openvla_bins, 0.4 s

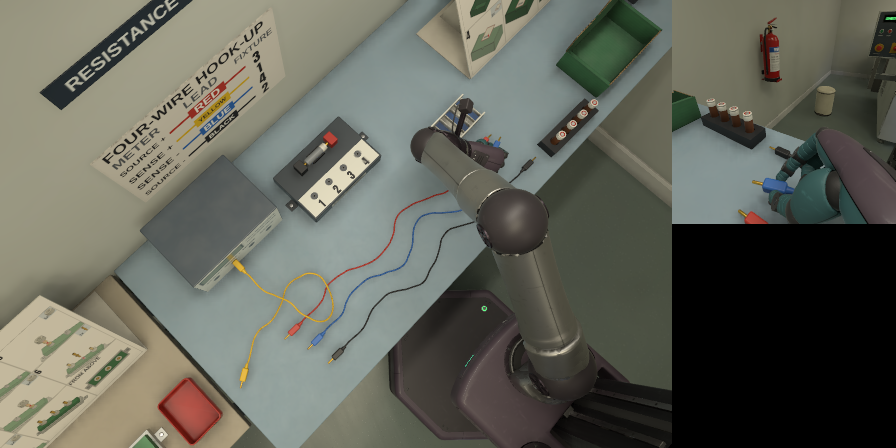R 384 -182 1172, 42 -29 86, 84 49 -25, 3, tips 15 34 124, 16 58 126, 7 45 64, -10 42 57, -22 41 52. Base. Camera 1160, 0 -22 -98

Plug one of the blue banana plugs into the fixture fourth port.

89 140 110 86 138 57 1 128 128 128 128 128 128 128 128 128 128 128 128 128 128 128 128 128 128
